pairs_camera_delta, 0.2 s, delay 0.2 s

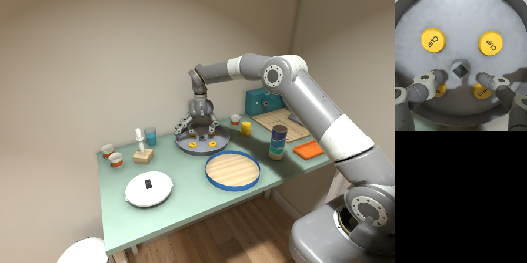R 23 0 1077, 5 85 52, -100 4 4, 52, tips 0 -39 176, 30 124 157, 0 36 178, -30 124 157. Base. Camera 614, -5 -85 -52

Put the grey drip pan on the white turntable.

position x=+1 y=+23 z=+14 rotation rx=+0.2 ry=-0.1 rz=+0.1 grip=+1 thumb thumb_x=+0 thumb_y=+0 thumb_z=+0 index index_x=+0 index_y=+0 index_z=+0 middle middle_x=+0 middle_y=+0 middle_z=+0 ring ring_x=+0 ring_y=+0 ring_z=+0
